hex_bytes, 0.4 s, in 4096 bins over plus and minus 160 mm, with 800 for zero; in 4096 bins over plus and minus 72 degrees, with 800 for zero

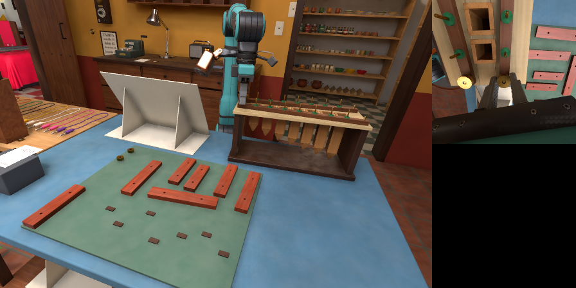R 102 240 791, 0 100 0, -3 0 -100, 22. Base. Camera 1248, 2 47 88, 100 -4 0

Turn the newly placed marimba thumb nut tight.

7FE7FC8018007F7D1AD95800800800
